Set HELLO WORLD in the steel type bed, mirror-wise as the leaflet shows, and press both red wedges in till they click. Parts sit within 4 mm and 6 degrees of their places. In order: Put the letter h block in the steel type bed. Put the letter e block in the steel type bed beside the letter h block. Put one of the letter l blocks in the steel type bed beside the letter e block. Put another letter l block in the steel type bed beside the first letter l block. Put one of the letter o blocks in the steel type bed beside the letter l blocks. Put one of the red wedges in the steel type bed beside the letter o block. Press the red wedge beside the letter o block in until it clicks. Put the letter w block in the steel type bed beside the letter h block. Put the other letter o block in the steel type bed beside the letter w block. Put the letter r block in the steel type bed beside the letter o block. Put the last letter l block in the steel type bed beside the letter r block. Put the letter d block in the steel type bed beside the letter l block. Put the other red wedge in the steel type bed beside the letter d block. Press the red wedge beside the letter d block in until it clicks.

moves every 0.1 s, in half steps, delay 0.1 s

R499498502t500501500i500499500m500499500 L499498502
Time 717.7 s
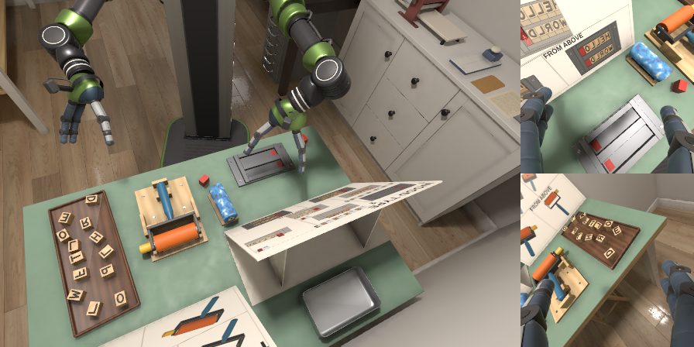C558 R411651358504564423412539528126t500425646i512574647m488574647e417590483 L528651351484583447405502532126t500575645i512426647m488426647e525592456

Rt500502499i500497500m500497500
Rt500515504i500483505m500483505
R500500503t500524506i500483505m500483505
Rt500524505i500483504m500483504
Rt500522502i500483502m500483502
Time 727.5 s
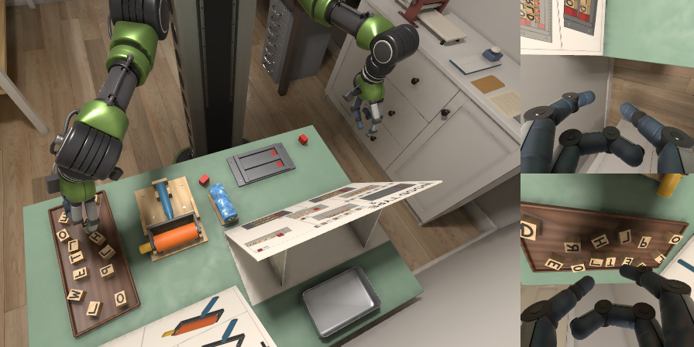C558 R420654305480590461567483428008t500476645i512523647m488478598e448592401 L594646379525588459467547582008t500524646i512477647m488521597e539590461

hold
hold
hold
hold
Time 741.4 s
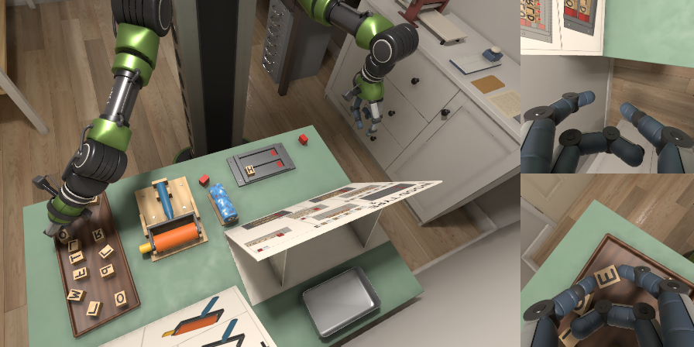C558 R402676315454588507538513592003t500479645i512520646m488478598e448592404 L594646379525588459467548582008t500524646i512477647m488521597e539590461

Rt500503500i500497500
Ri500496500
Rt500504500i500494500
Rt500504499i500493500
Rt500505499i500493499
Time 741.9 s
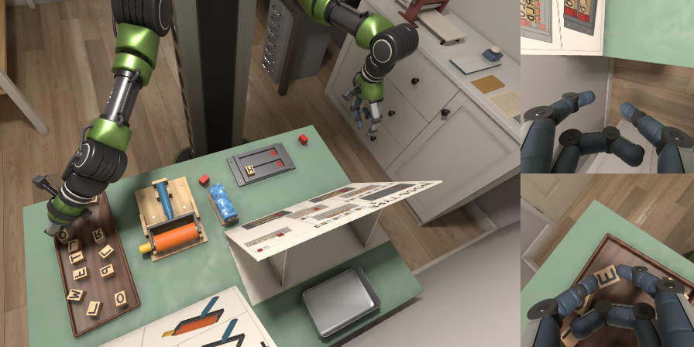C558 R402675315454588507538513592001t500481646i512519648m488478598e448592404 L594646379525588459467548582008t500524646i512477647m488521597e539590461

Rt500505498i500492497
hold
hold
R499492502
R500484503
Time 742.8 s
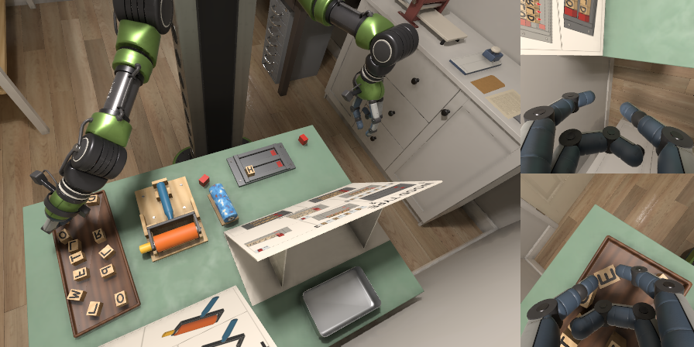C558 R404670315455589506541515590000t500481646i512518647m488478598e449592407 L594646379525588459467548582008t500524646i512477647m488521597e539590461

R578438493455550484500
R596442494441558479500
R610450499431564472500
R615458503428564466500
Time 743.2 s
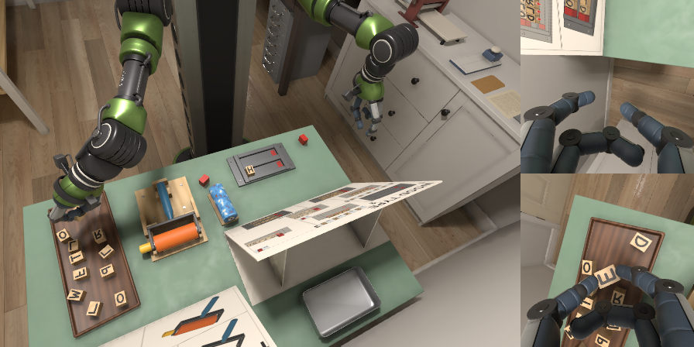C558 R415662314462592496562529573000t500481646i512518647m488478598e448591412 L594646379525588459467548582008t500524646i512477647m488521597e539590461

R620466512431562456500
R623476522441562446500
R629484531454562434500
R635492540469562425500
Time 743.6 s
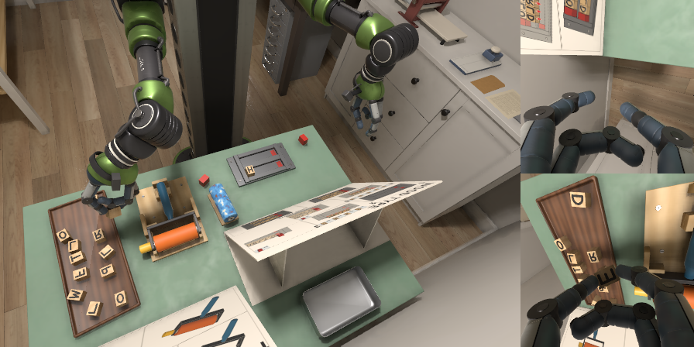C558 R438655315480592467592530527000t500481646i512518647m488478598e444590419 L594646379525588459467548582008t500524646i512477647m488521597e539590461

R637496547484562418500
R639500551499560414500
R639502551513560412500
R641504552524558413500
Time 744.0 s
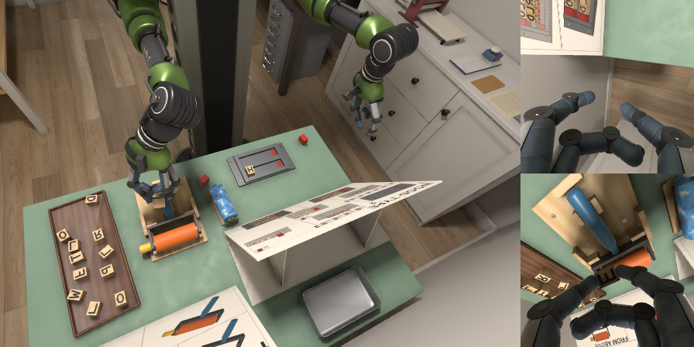C558 R461654322509591459599486490000t500481646i512518647m488478598e439589422 L594646379525588459467548582008t500524646i512477647m488521597e539590461

R641504555535558416500
R640508559542556419500
R633512566552556427500
R627518574563556435500
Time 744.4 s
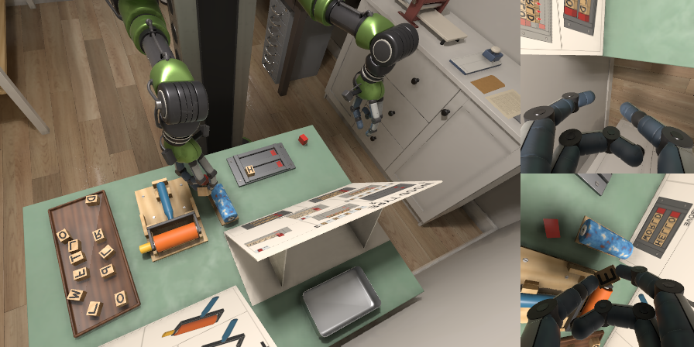C558 R485655332538587467573450453000t500481646i512518647m488478598e439590420 L594646379525588459467548582008t500524646i512477647m488521597e539590461

R618522580574556450500
R610528584581556465500
R600530584586554484500
R589532581587552500500
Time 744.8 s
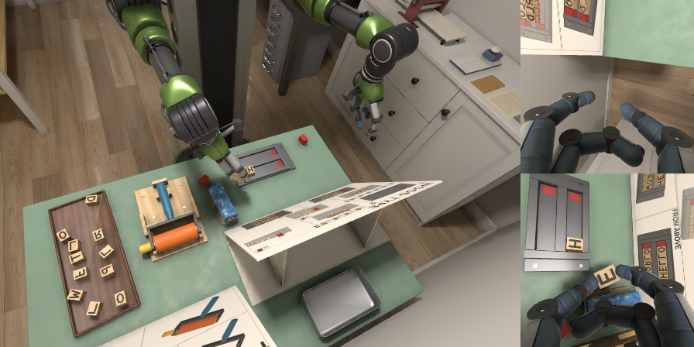C558 R505660346553584486538462416000t500481646i512518647m488478598e441591414 L594646379525588459467548582008t500524646i512477647m488521597e539590461

R570534570576544512500
R551538555564536518500
R530540537544526515500
R513538520528516509500
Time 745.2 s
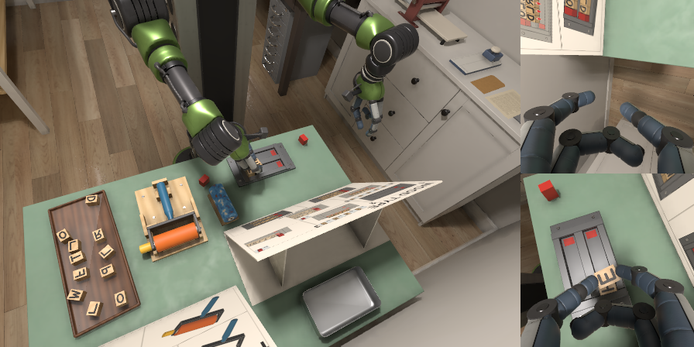C558 R515665357547588508518500402000t500481646i512518647m488478598e446592404 L594646379525588459467548582008t500524646i512477647m488521597e539590461

R501532508
R496522502
R496512499
R497504500500500500500
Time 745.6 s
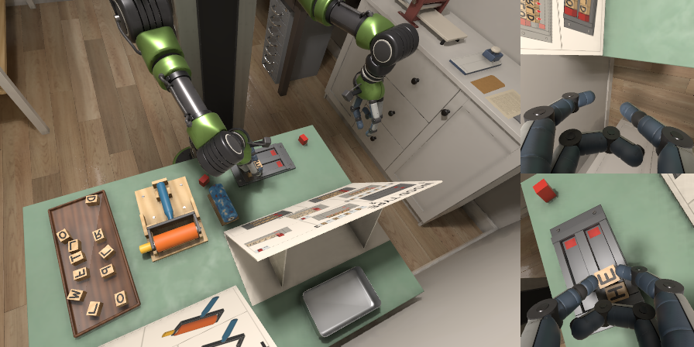C558 R517671359544588516511513401000t500481646i512518647m488478598e449592400 L594646379525588459467548582008t500524646i512477647m488521597e539590461

hold
R499500502
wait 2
R499500502500502500500
R500502503498504499500
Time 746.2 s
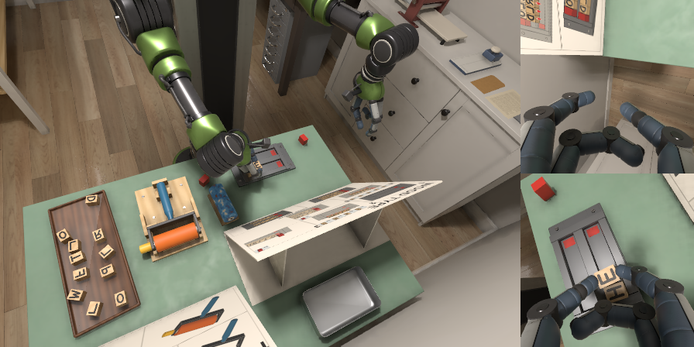C558 R516672359544588516511513401000t500481646i512518647m488478598e449592399 L594646379525588459467548582008t500524646i512477647m488521597e539590461

R500504503498506499500
R500508503498506499500
R499510502
R496512502
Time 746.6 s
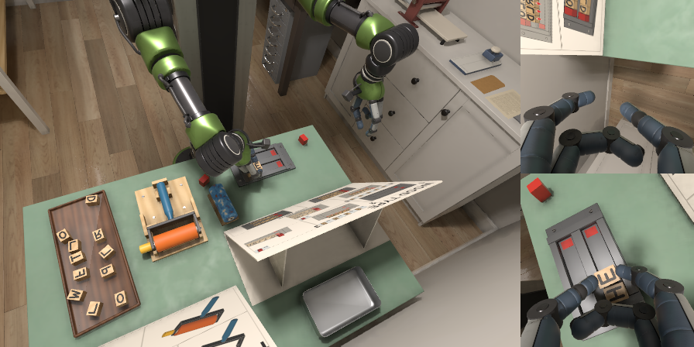C558 R517673359545588514508512401000t500481646i512518647m488478598e449592400 L594646379525588459467548582008t500524646i512477647m488521597e539590461

R496510499
R496506499
R496504499
hold
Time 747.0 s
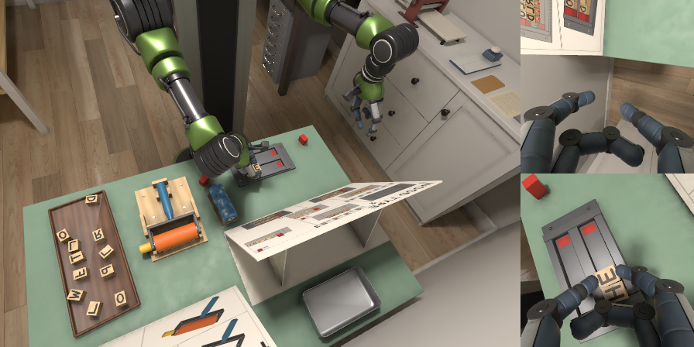C558 R516674359545588514507512401000t500481646i512518647m488478598e449592400 L594646379525588459467548582008t500524646i512477647m488521597e539590461

hold
hold
Rt500491500i500506500
Rt500488500i500509500
Rt500488499i500510500
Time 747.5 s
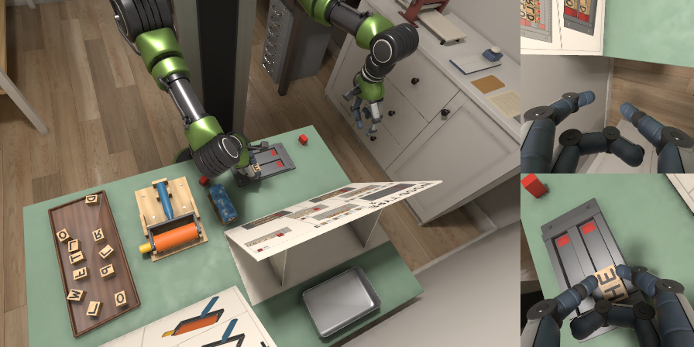C558 R516674359545588514507512401002t500480646i512519647m488478598e449592399 L594646379525588459467548582008t500524646i512477647m488521597e539590461

Rt500497500i500504500
Rt500504500i500498500
hold
Rt500504500i500497499
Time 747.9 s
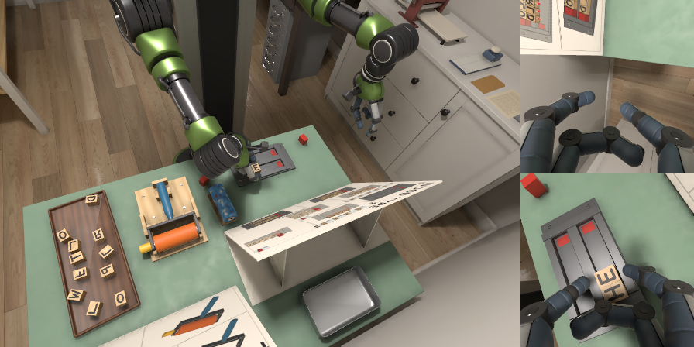C558 R516675359545588514507512401014t500472645i512526647m488478598e449592399 L594646379525588459467548582008t500524646i512477647m488521597e539590461

Rt500502500
hold
Rt500501500
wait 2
R499492502
R497484500
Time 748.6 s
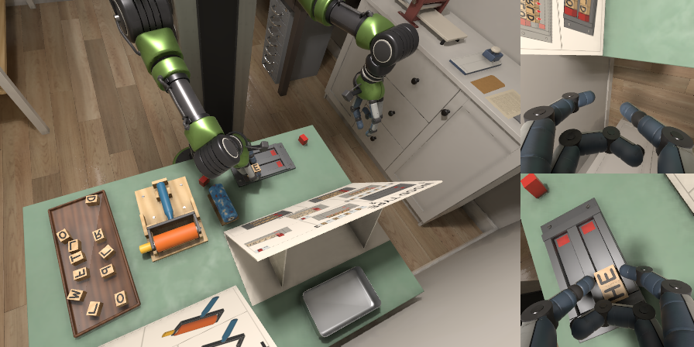C558 R516675359545588514507512401008t500476645i512523646m488478598e449592399 L594646379525588459467548582008t500524646i512477647m488521597e539590461

R491470498496502499500
R482458494491504496500
R461448486484506488500
R439444475476508482500
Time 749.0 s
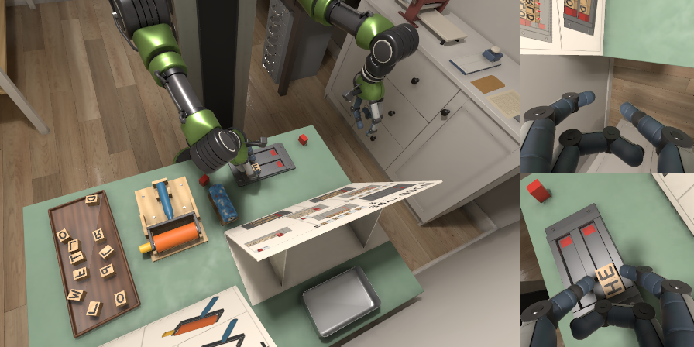C558 R514669358546588511506509401008t500476645i512523646m488478598e447592402 L594646379525588459467548582008t500524646i512477647m488521597e539590461

R411448462465510479500
R393454450457512481500
R380460443453514490500
R374464439454514501500
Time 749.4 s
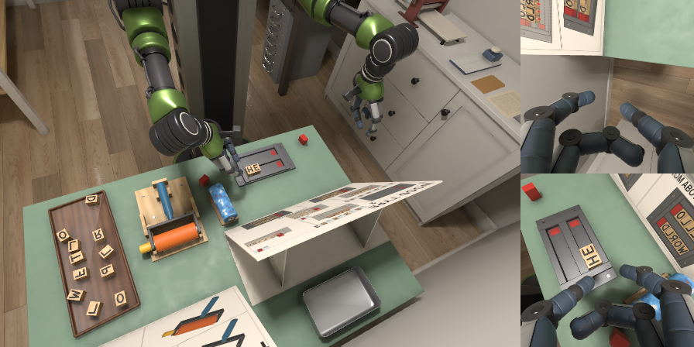C558 R500661350556582491500489401008t500476645i512523646m488478598e443591415 L594646379525588459467548582008t500524646i512477647m488521597e539590461

R369472435458514513500
R365478430461514523500
R364486429466516532500
R362492427473516540500
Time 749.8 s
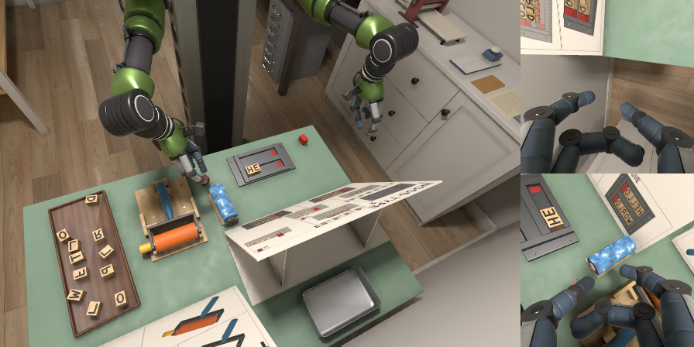C558 R478656339550580467494465406008t500476645i512523646m488478598e447589425 L594646379525588459467548582008t500524646i512477647m488521597e539590461

R362494427479514545500
R362496425484514545500
R363500423488514546500
R363504423492514544500
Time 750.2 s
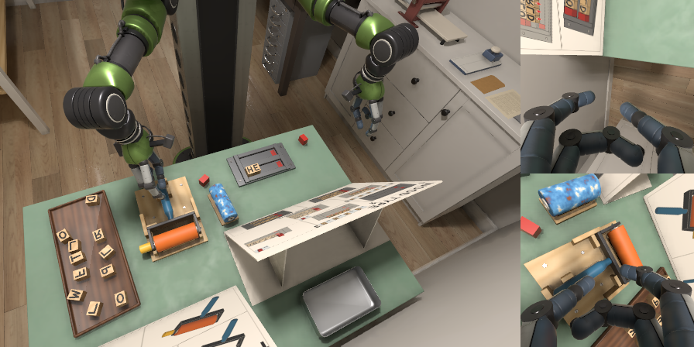C558 R455655326527585454496453412008t500476645i512523646m488478598e450590422 L594646379525588459467548582008t500524646i512477647m488521597e539590461

R366512425495512541500
R369518428500510537500
R381524432510508530500
R394526439521506523500
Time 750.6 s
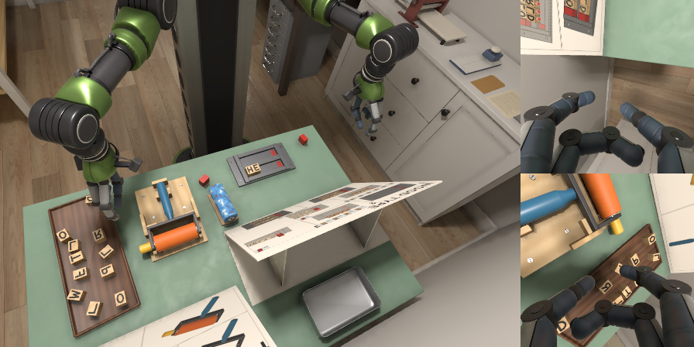C558 R432657313505587451501451413008t500476645i512523646m488478598e450591411 L594646379525588459467548582008t500524646i512477647m488521597e539590461

R412524444533504512500
R427522454544502505500
R440518460546502499500
R449516467545502496500
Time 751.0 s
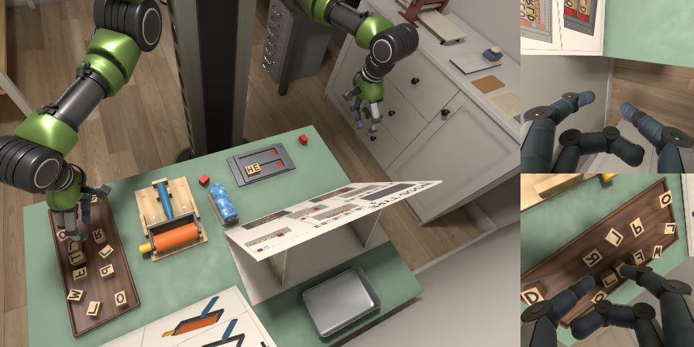C558 R417662305498595468503468405008t500476645i512523646m488478598e445591390 L594646379525588459467548582008t500524646i512477647m488521597e539590461

R457514473540500497500
R465514479534500498500
R474518485525500496500
R482520491518500499500
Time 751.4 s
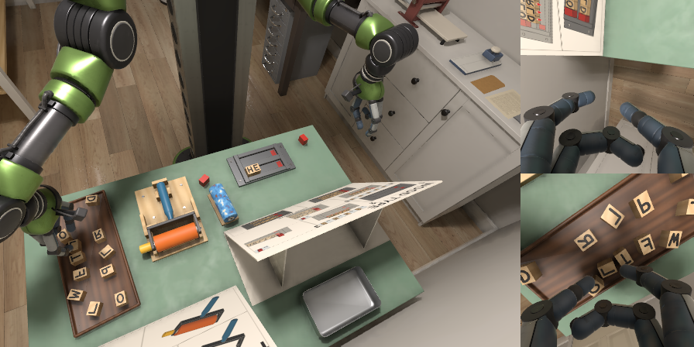C558 R410665300500600490502490400008t500476645i512523646m488478598e437586369 L594646379525588459467548582008t500524646i512477647m488521597e539590461

R491518496511500498500
R496514499
hold
hold
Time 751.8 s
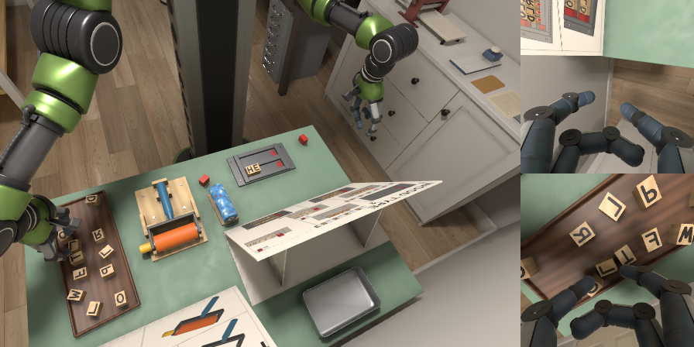C558 R408669299501600497502497400008t500476645i512523646m488478598e434581360 L594646379525588459467548582008t500524646i512477647m488521597e539590461

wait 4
R503498502
hold
hold
hold
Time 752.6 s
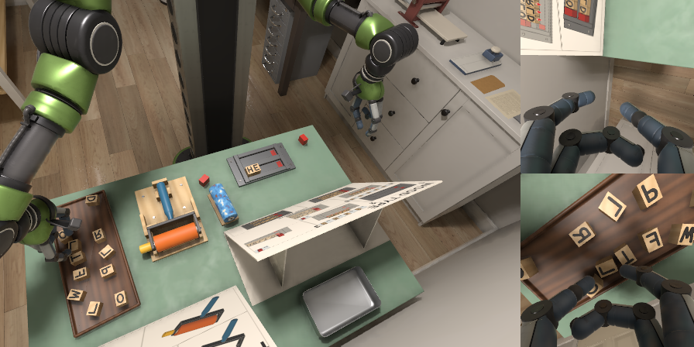C558 R409669299501600497502497400008t500476645i512523646m488478598e434581360 L594646379525588459467548582008t500524646i512477647m488521597e539590461

R500500503
R500504503
R500508503
R500510503
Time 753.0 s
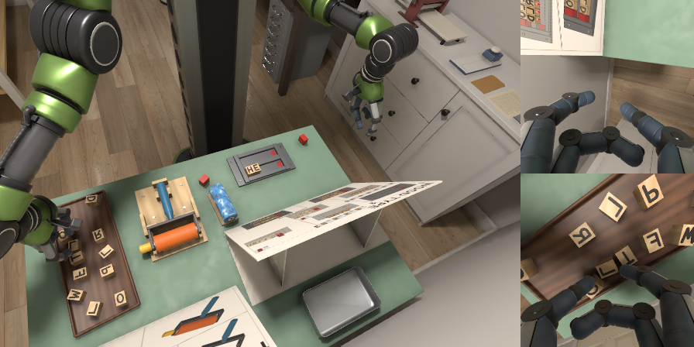C558 R409669299501600497502497400008t500476645i512523646m488478598e434581360 L594646379525588459467548582008t500524646i512477647m488521597e539590461

R499512502
R499514502
R499514502
R500512503
